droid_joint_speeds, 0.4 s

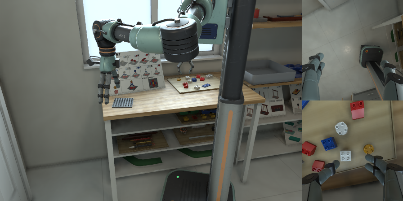R joints -41 68 66 91 -45 -48, 184 -673 70, -1 2 -100, 96 27 0, 59, tips 0 -39 146, 12 37 147, -12 37 147. L joints -8 79 126 77 -90 125, 368 395 336, 0 0 -100, 0 -100 0, 126, tips 0 75 145, 12 -74 147, -12 -74 147. Torso joints 853. Base. Camera 14 1215 717, 21 -88 -43, -97 -23 -1

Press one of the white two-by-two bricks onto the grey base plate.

[0.29, -0.16, -0.42, 0.17, -0.40, -0.43, 0.53, 0.000, 0.000, 0.000, 0.000, 0.000, 0.000, 0.000, 0.000, 0.000, 0.00, 0.00, 0.00, 0.00, 0.00, 0.00, 0.00, 0.000, 0.000, 0.000, 0.000, 0.000, 0.000, 0.000, 0.000, 0.000, 0.000, 0.000, 0.000, 0.000]
